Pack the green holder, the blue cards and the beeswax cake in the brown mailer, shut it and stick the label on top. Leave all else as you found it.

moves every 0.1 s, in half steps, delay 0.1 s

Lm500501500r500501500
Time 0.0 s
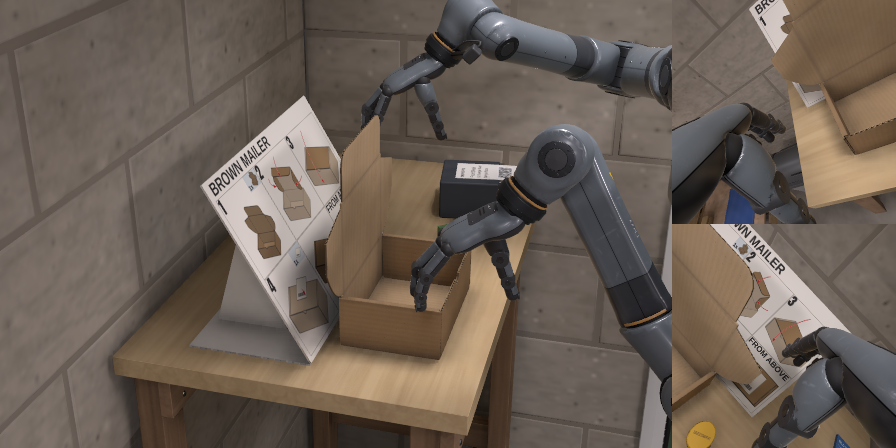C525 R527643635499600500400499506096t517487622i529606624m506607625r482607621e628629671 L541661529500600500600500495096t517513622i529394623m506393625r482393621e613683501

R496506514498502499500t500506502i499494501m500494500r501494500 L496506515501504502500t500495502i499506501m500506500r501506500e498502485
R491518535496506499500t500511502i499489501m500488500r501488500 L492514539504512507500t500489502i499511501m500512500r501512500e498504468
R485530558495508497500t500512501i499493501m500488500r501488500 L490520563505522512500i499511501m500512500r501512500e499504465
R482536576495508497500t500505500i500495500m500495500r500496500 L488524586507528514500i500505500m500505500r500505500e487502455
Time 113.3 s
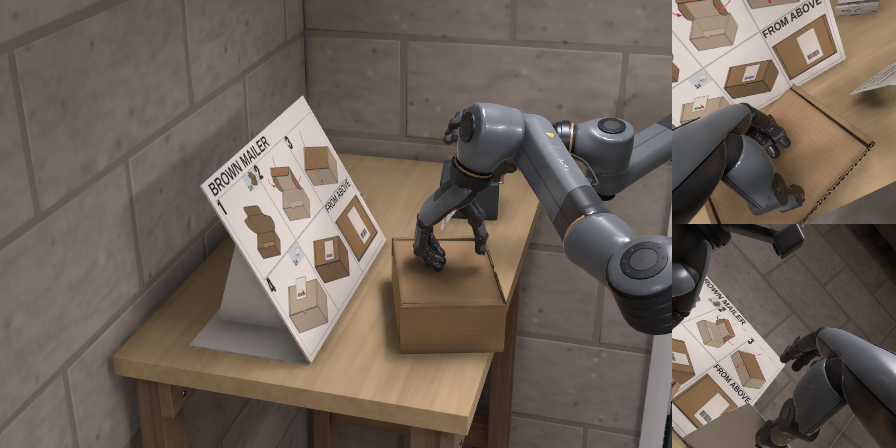C525 R554651627424557531440420497083t517497623i528596625m506597625r483597621e678641665 L546674587532594506592470474047t517485623i527420625m506423624r485422621e590642496

Li500502500r500496501
Rt501499500
Lm500493502
hold
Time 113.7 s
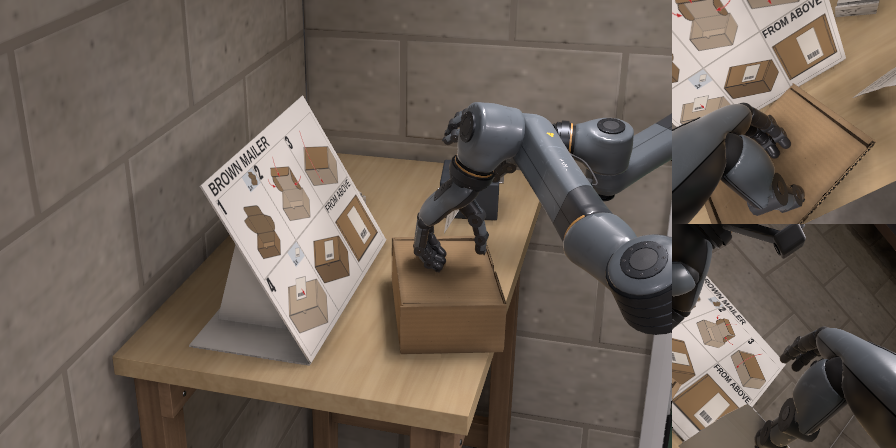C525 R553651627424557531440420497084t517496623i528596625m506597625r483597621e678641665 L546674587532594506592470474046t517485623i526421625m506423624r485422621e590642496

hold
Lm500493502r500496502
hold
Rt499500500 Lm500492502
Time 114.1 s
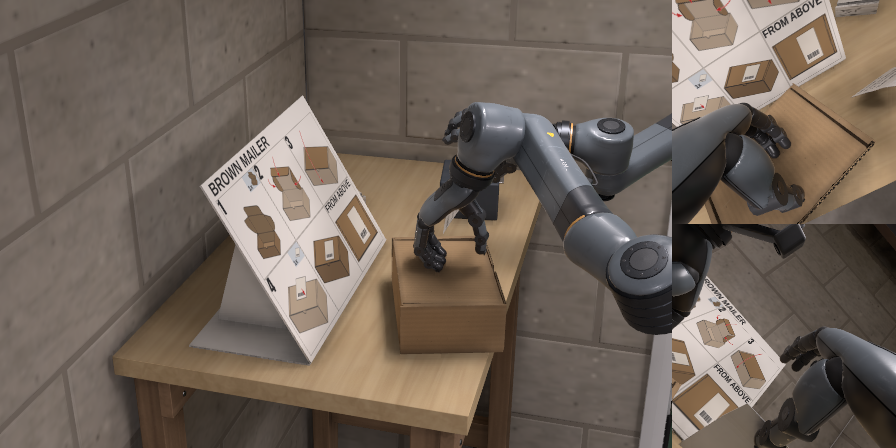C525 R553651627424557531440420497084t517496623i528596625m506597625r483597621e678641665 L546674587532594506592470474046t517485623i526421625m506423624r485422621e590642496

hold
Rt499501500i500497500m500497500r500496500 Lr500496501
R498500501t500501500i500496500m500495500r500495500
R498496501i500496500m500495500r500495500 L504520501m500492502r500495501
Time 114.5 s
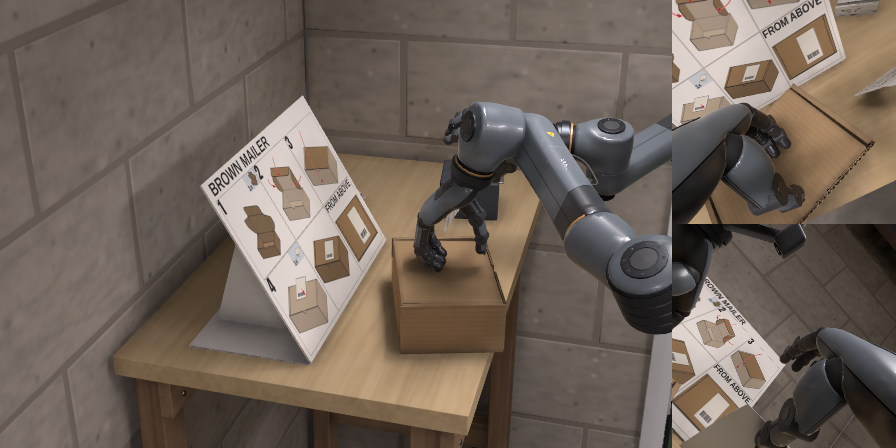C525 R554651627424557531440420497081t517497623i528593625m506594625r483594621e678641665 L546674587532595506592470474047t517485623i526421625m506422625r485422621e590642496

R498494501i500496500m500495500r500495500 L504518501
R496492501i500496500m500495500r500495500 L502516501m500492502
R495490503i500495500m500495500r500495500 L498516499502502494500
R497490503i500495500m500495500r500495500 L492516500502506494500
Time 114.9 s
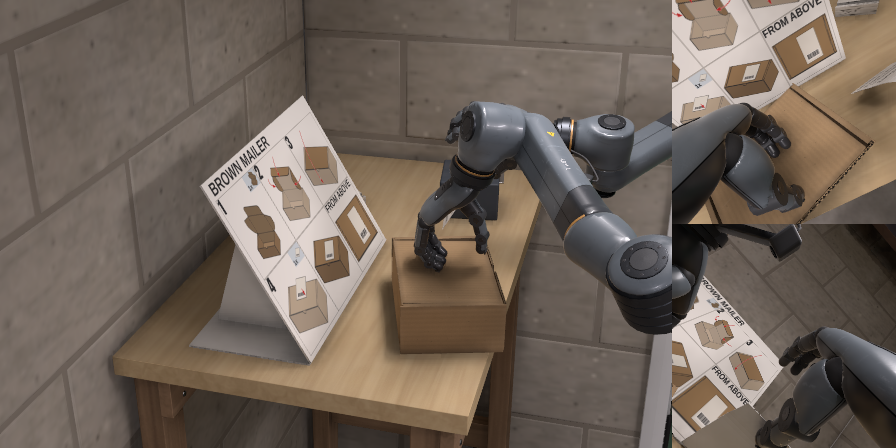C525 R553648627424557531440420497075t517497623i527588625m506588625r484588621e678640665 L546674587533594506592470474047t517485623i526421625m506422625r485421621e589642496

R498494501i500495500m500495500r500495500 L485516500502508494500
R496496501i500495500m500495500r500495500 L482516499502508494500
Ri500495500m500495500r500495500 L475514500501508496500m500489502
Ri500495500m500495500r500495500 L474514497501508496500r499492501
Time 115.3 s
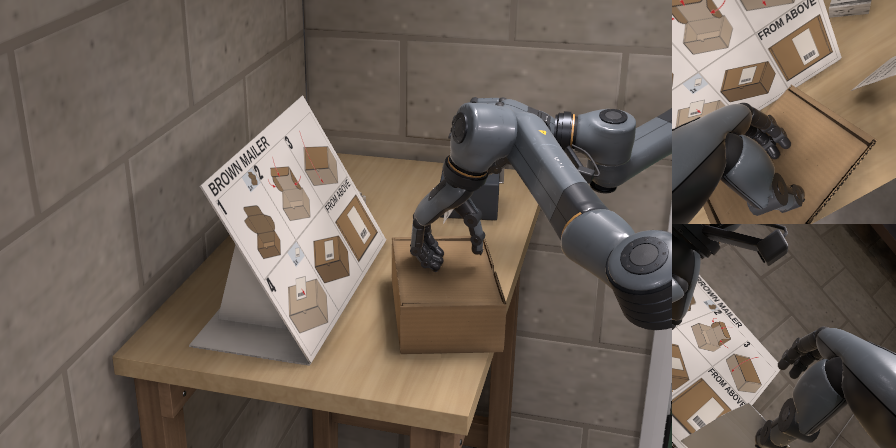C525 R554647627423557531440420497069t517497623i527582625m506582625r484582621e678640666 L544674587534594504590469468046t517485623i526421625m506424625r485424621e589640497

Ri500495500m500495500r500495500 L476514498501508498500
Ri500495500m500495500r500495500 L476516498501508498500m500488501r499491501
Ri500495500m500495500r500495500 L476516498501508498500m500487501
Ri500495500m500495500r500495500 L474516495501508496500r499490501
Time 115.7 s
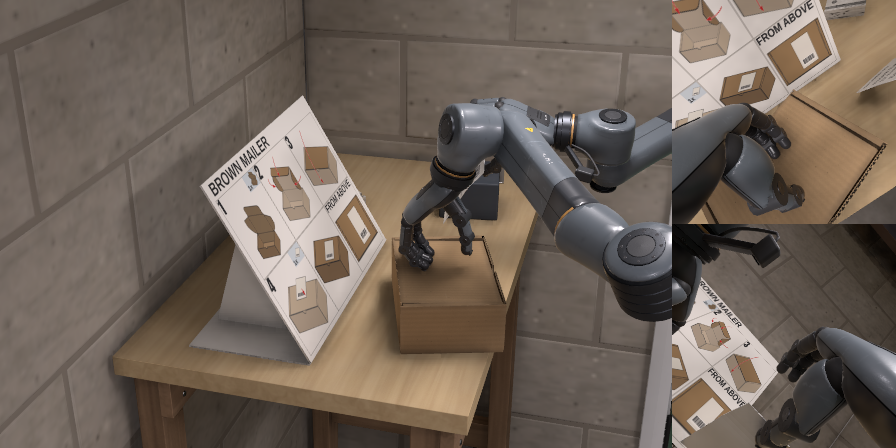C525 R554647627423556531440420497062t517497623i526576625m506576625r485576621e678640666 L540674587534594502588469463046t517485623i526421625m506423624r485424621e588639498

Ri500495500m500495500r500495500 L474514495501508496500m500488502r499489501
Ri499495500m500495500r500495500 L476512496501508498500m500488502
Ri499495500m500495500r500495500 L482500497r499489501
Ri499495500m500495500r500495500 L486486496r499489500
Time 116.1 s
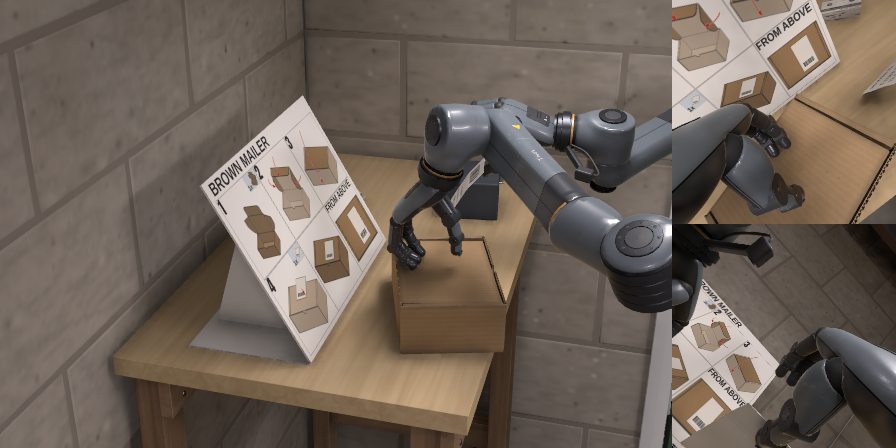C525 R554647627424557531440420497056t517497623i526570625m506569625r485569621e678640666 L536673587534594500586469459049t517485623i526421625m506418625r484419622e588637499

Ri499494500m500495500r500495500 L492474498501502498500
Ri499494500m500495500r500495500 L493468494500504500500t500497500i500503500m500501500r500501499
Ri499494500m500495500r500495500 L486472482501514504500t500491500i499509500m500510499r501510500
Ri499494500m500495500r500495500 L473482468500524508500t500488500i499512500m500511499r501512500
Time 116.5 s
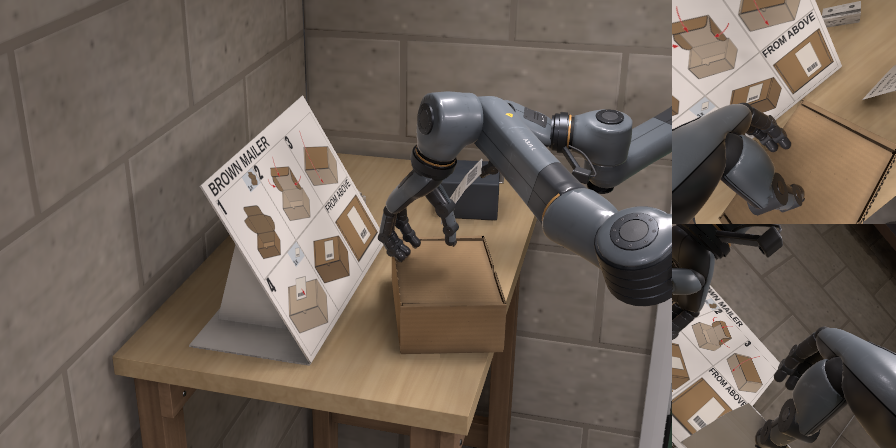C525 R553647627424557531440420497049t517497623i525563625m506563625r486563621e678640666 L534667585534594498584469455046t517482623i526425625m506415626r484416621e586634498

Ri499494500m500495500r500495500 L462492457499530510500t500490500i499512500m500512499r501512500
Ri499494500m500495500r500495500 L458498454499532510500t500492500i500505500m500513499r501512500
Ri499494500m500495500r500495500 L457500452499534512500t500499500i500504500m500512500r501512500
Ri499494499m500495500r500495500 L461498453499534512500t500498500m500511500r500505500
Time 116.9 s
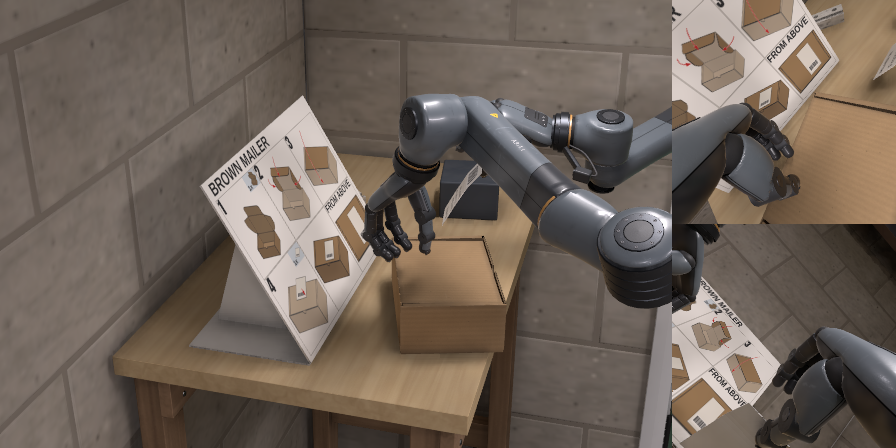C525 R553647627424557531440420497043t517497623i524556625m506557625r487557621e678640666 L525666575524597491573475436022t517471623i525435625m506431625r486432621e585632493

Rm500495500r500495500 L461496453499534512500t500498500m500505500r500505500e495486472
Rt500503500m500500499r501493500 L461498453499534512500t500500499i500501500m500500499
Rt500509501i500497499m500500499 L465498460501530513500t501494498i500504499m500501499
Rt500514501i500494497m500499498 L473500468500522508500t500499500i500501500m500501500
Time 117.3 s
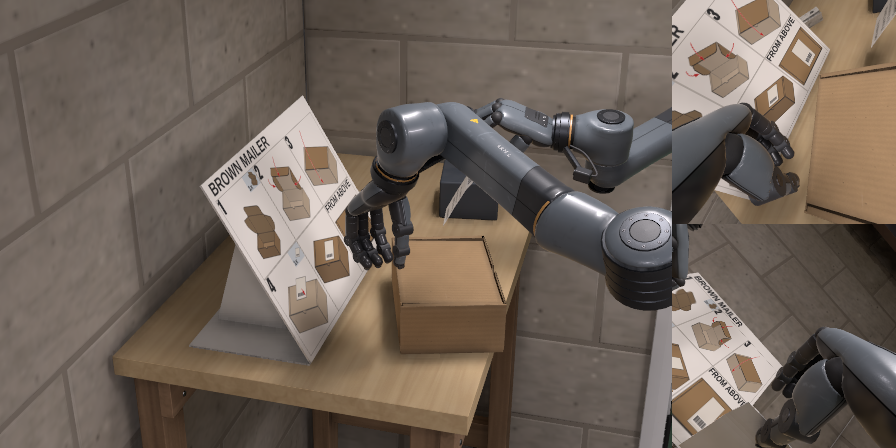C525 R553647627424557531440420497036t517500624i524551624m506554624r487550621e678640666 L517666565512598486557481420017t517470623i525438625m506435624r486436621e585630488

Rt500515501i499493497m500497499 L486500482499512504500t500494499i500504499m500503500
Lt501490497i500505498m500504499
Rt501517497i499492498m500490499r500499500 Lt501487497i499507498m500504499
Rt501515497 Lt500505502i500496501m500499501
